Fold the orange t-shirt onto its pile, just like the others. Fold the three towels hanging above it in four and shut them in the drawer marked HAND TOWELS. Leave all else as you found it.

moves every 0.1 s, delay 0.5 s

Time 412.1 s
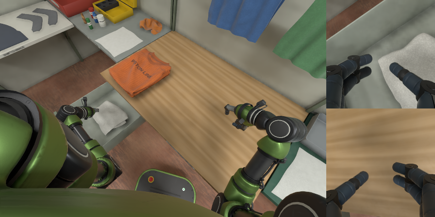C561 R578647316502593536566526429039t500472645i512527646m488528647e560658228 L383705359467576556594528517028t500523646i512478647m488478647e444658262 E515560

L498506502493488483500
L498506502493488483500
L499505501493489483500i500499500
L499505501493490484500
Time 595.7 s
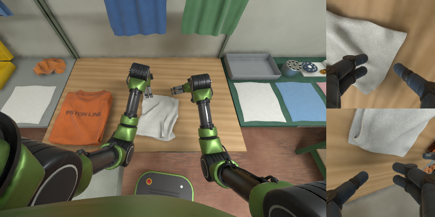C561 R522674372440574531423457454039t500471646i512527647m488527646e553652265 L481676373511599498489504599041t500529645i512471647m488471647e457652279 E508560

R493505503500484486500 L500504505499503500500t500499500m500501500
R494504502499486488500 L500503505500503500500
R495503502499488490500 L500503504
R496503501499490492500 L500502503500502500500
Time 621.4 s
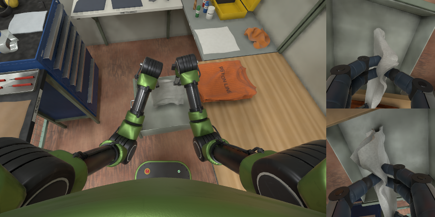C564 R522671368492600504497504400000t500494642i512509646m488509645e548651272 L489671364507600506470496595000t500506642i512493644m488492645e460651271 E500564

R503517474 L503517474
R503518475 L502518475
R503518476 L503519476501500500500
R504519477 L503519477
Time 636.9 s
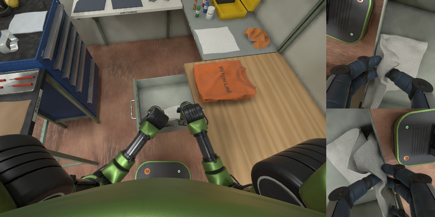C564 R528697321491599495497495400000t500494642i512509646m488509645e563656227 L496701318510599498471505596000t500506642i512493644m488492645e442657235 E500564

R498504516495500499500 L498505512495500499500
R497505518494499499500 L498505513494500499500
R497506519494500499500 L497506514494500499500
R497507519494500499500 L497507516494500499500
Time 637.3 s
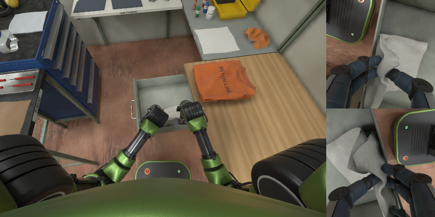C564 R528698323491599493497493400000t500494642i512509646m488509645e561656230 L496701319510599496470507595000t500506642i512493644m488492645e444657237 E500564

R497508520494500500500 L497508516494500499500
R497510521493500500500 L497509517493500499500
R497512522493500500500t500511495 L497510517493500498500
R497514523493499499500 L497512518493500498500
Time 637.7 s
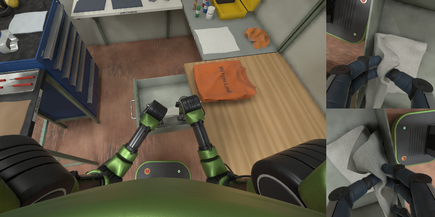C564 R527699329492599487497486401000t500494642i512509646m488509645e558657238 L495703323511599489471514595000t500506642i512493644m488492645e447657241 E500564

R497515522493499499500 L497513517493500499500
R497516521493500499500 L497514517493500499500
R497516521493500500500 L497514516493500499500
R497517520493500500500 L497515516493500498500
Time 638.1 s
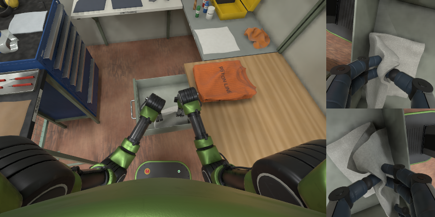C564 R526702335493598480497479402000t500494642i512509646m488509645e555657249 L495705328512598482471521593000t500506642i512493644m488492645e451657248 E500564

R497517519494500500500 L498515515494500498500
R497518517494500499500 L498516514494500499500
R498519516494500499500 L498516513494500499500
R498518515495500499500 L498515511495500499500
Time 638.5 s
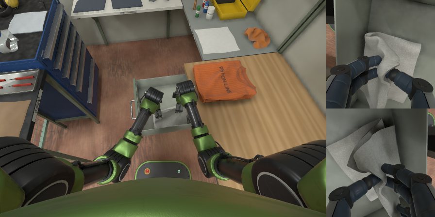C564 R525708343494595469498469405000t500494642i512510646m488509645e551655261 L494710335514595472472531591000t500506642i512493644m488492645e454655256 E500564

R498517513496500500500 L498514510496500499500
R498514510497499500500i500487494 L499512507497500500500
R498511507497499500500 L499509506497500500500
R499507505 L499506503
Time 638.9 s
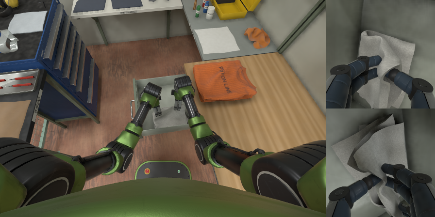C564 R524715350494592461498461408000t500495642i512510646m488509645e549651272 L493716340516592464472539588000t500506641i512493644m488492645e457653265 E500564

R499504502 L499504502499500499500
R500502501
hold
hold
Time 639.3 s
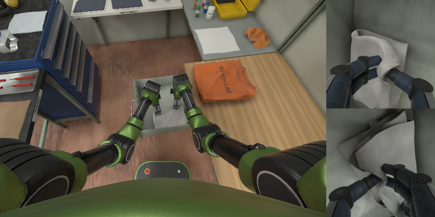C564 R523721355495589455498455411000t500495642i512510646m488509645e547647282 L492721344517589458473545585000t500506641i512493644m488492645e458651272 E500564

hold
R500501499498501500500 L500501500499500500500
R499503500497501500500 L499503500497501500500
R499506501495501500500 L498507501496501499500
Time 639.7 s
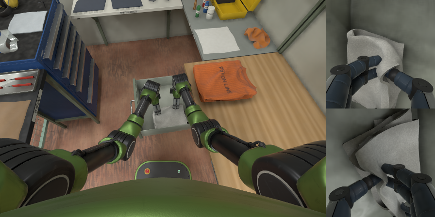C564 R523724356495588453498453412000t500495642i512510646m488509645e546645285 L492724345518588456473547584000t500506641i512493644m488492645e459650274 E500564

R499508502495500500500 L498509502495501499500
R499508501495500500500 L498508501495500499500
R499505501496500500500 L498505501496500499500t500491497i500508497m500509497
R499501501t500507497i500491496m500492496 L498502500t500494498i500505498m500506498
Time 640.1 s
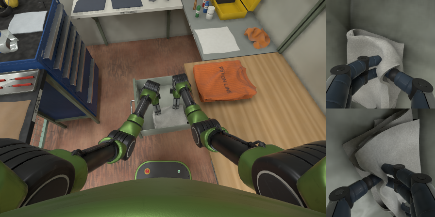C564 R523724356495588452498452412000t500495642i512510646m488509645e546645286 L492724345518588456474548584000t500506641i512493644m488492645e459650275 E500564

R500499501t500497501i500499499m500500499 L499500501t500496499i500504499m500505498
R500497502t500490504i500505501m500505501 L499498502t500499500i500502499m500503499
R500497502t500488504i500506501m500506501 L500497502t500506502i500496500m500497500
R500497502t500486503i500509501m500509501 L500497502t500513503i500490501m500491501
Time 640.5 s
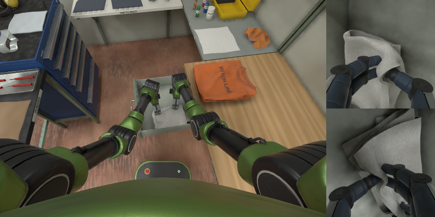C564 R522727357495585447497447415000t500495642i512510646m488509645e544641292 L492727346518585450475553581000t500506641i512493644m488492645e460647279 E500564

R500497502t500493501i500505500m500505500 L500497502t500511503i500493501m500493501
R500497502t500493500i500507500m500506500 L499497502t500513502i500489501m500489501
R499496502t500498500i500504500 L499497502t500505501i500495501m500495501
R499496501t500494500i500507500m500506500 L500497502t500508500i500491500m500491500
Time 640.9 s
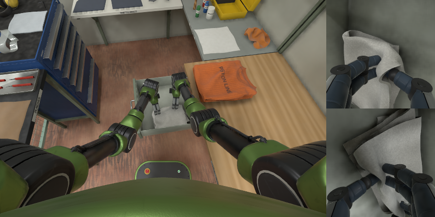C564 R522727358495584446497445416006t500489644i512512646m488512646e544638295 L491727347519584449475554580000t500506642i512492645m488491646e460647281 E500564

R499496502t500496500m500505500 L500497502i500494500
R500497502 L500496503i500495500
R500496504 L499496504
R499495507501500500500 L499494508501500500500
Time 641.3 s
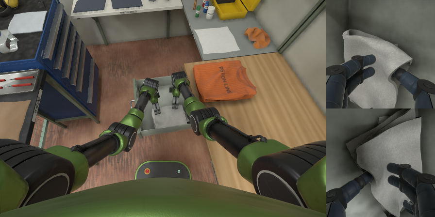C564 R522726359495584446497445416024t500478646i512520647m488520646e544638296 L491726348519584449475554580020t500520646i512482646m488482646e460646282 E500564

R498492512503500500500 L498492512503500501500
R497488514505500499500 L498488514504500501500
R497485514506500499500 L498485514506500502500
R497482511508500500500 L498482512508500502500
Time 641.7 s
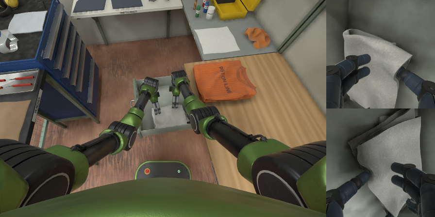C564 R522725360495584446497446416034t500474646i512525647m488525646e543637297 L491725349519584449475554580033t500526645i512476646m488475646e460646283 E500564

R496480509510500500500 L498480509510500503500
R495479506512500500500 L499479506512500503500
R494478504513500500500 L500478505513500503500
R494478502513501501500 L500478503513500503500
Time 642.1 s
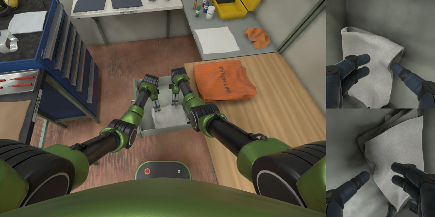C565 R521722364495586449497449414034t500474646i512525647m488525646e543635299 L490722353518586452475551582034t500526645i512475646m488475646e460645285 E500564

R494477501513501501500 L500477502512499503500
R495476500512500501500 L500476501511499503500
R496475498511500500500 L500475499510500502500
R497474497509500500500 L500474498510500502500
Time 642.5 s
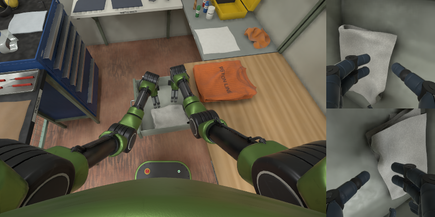C564 R519716368495592460497460408034t500474646i512525647m488525646e543639293 L490716357515592463473539588034t500526645i512475646m488475646e460647281 E500564

R498473497509500500500 L500473497509500502500
R498472496508500501500 L500472496508500502500
R498471495508500501500 L501471496508500501500
R499470495508500501500 L501471495508500501500
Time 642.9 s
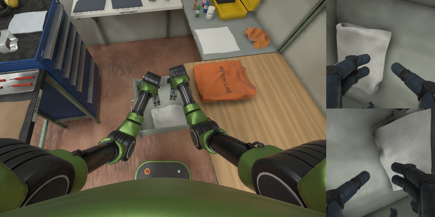C564 R518709369494596474497473404034t500474646i512525647m488525646e544645284 L490709359512596476471526592034t500526645i512475646m488475646e459650274 E500564

R499470493507500501500 L501470494507500501500
R499470493507500501500 L501470493506500501500
R500471492506500501500 L501471492506500501500
R500474493505500501500 L501475493505500501500
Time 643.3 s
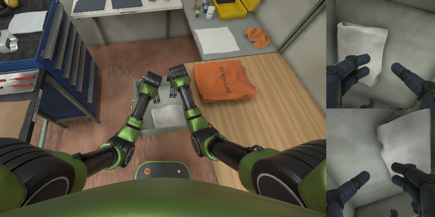C564 R517698369493599486497486401034t500474646i512525647m488525646e546649278 L490698358510599489471514595034t500526645i512475646m488475646e458652269 E500564

R501479493 L501479493
R500485495502500500500 L501485495502500500500
R500490497 L500490496
R500495498 L500495498501500500500
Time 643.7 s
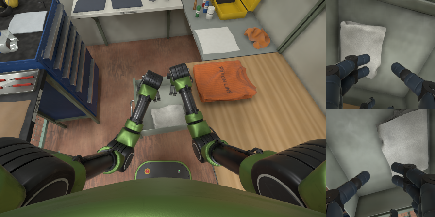C564 R516688367492600496497495400034t500474646i512525647m488525646e547651273 L490687357509600498471505595034t500526645i512475646m488475646e457653265 E500564

hold
hold
hold
R500498499 L500498499
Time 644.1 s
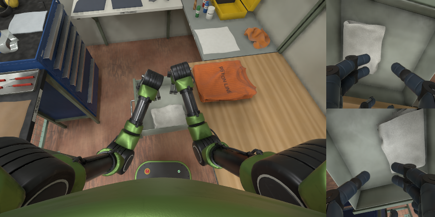C564 R516681365492600500497499400034t500474646i512525647m488525646e547652270 L490681355508600502471501596034t500526645i512475646m488475646e457654263 E500564

R500495499e500495501 L500495499e500495501
R500489499e500490501 L500490499e500490501
R500483499e500483500 L500484499e500483501
R500478499e500478501 L500478499e500478501
R500473499e500475501 L500473499e501475501
R500469499e499474502 L500468499e501474503
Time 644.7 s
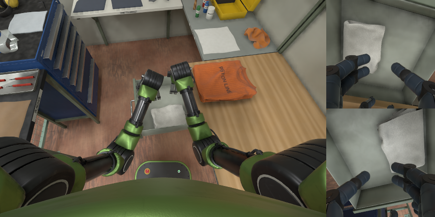C564 R516680365492600500497499400034t500474646i512525647m488525646e547652270 L490680355508600502471500596034t500526645i512475646m488475646e457654263 E500564

R500470499e499474502 L500470499e501474502
R500471499e500474502 L500471499e501474502
R500473499e500474501 L500473499e500474501
R500473499e500474501 L500473499e500474501
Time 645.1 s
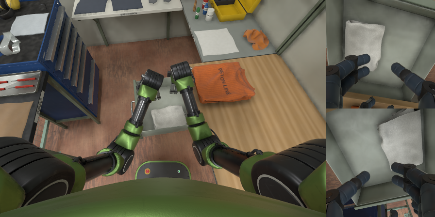C564 R516680365492600500497500400034t500474646i512525647m488525646e547652270 L490680355508600502471500596034t500526645i512475646m488475646e457654263 E500564

R500473499e500474501 L500473499e500474501
R500474499e500474501 L500475499e500474501
R500474499e500474501 L500474499e500474501
R500475499e500474501 L500475499e500474501
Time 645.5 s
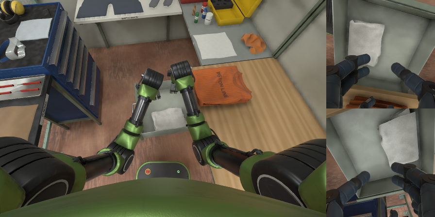C564 R516678365492600500497499400034t500474646i512525647m488525646e547651270 L490678355508600502471500596034t500526645i512475646m488475646e457654263 E500564

R500474499e500474501 L500474499e500474501
R500474499e500474501 L500474499e500474501
R500473499e500474501 L500473499e500474501
R500473499e500474501 L500473499e500474501
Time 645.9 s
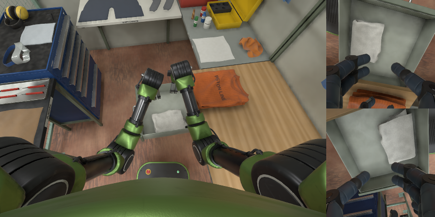C564 R516678365492600500497499400034t500474646i512525647m488525646e547651270 L490678355508600502471500596034t500526645i512475646m488475646e457654263 E500564

R500474499e500474501 L500474499e500474501
R500475499e500474501 L500475499e500474501
R500475499e500474501 L500475499e500474501
R500474499e500474501 L500474498e500474501
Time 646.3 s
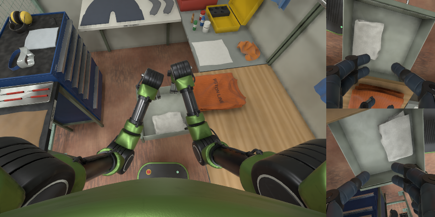C564 R516678365492600500497499400034t500474646i512525647m488525646e547651270 L490678355508600502471500596034t500526645i512475646m488475646e457654263 E500564

R500473499e500474501 L500474498e500474501
R500473499e500474501 L500473499e500474501
R500475499e500474500 L500475499e500474501
R500479499e500475499 L500479499e500474500
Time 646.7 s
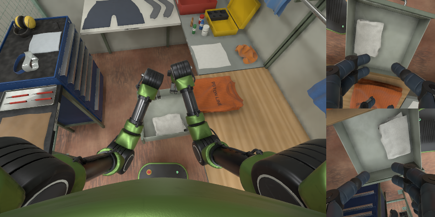C564 R516678365492600500497499400034t500474646i512525647m488525646e547651270 L490678355508600502471500596034t500526645i512475646m488475646e457654263 E500564

R500485499e500480499 L500485499e499480499
R500491499e500488500 L500491499e500488500
hold
hold
